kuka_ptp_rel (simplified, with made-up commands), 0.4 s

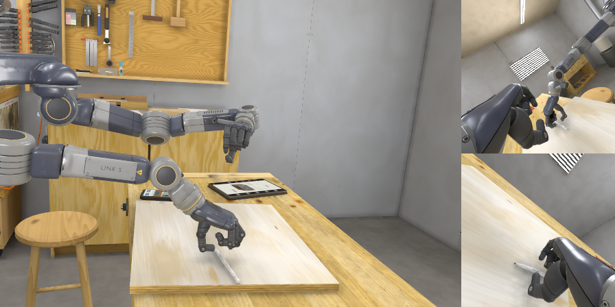R joints -22 81 -88 23 80 -38 8, 658 211 34, 10 8 -99, 76 64 13, 16, tips 17 25 106, 17 69 108, 6 44 74, -10 40 66, -21 39 59. L joints 56 79 -55 33 133 -102 -83, 556 378 213, 20 -61 -77, -25 72 -64, 16, tips 17 -25 106, 17 -69 107, 6 -43 74, -10 -40 66, -21 -39 60. Torso joints 549. Camera 1112 -571 468, -49 85 -21, 86 51 7

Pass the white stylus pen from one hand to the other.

R: PTP_REL {A1 -0.02, A2 0.01, A3 -0.02, A4 0.01, A5 -0.03, A6 -0.01, A7 0.06}
R: GRIP(16.5)
L: PTP_REL {A1 -2.81, A2 0.91, A3 0.70, A4 -4.32, A5 0.76, A6 -3.04, A7 -2.01}
L: GRIP(16.2)
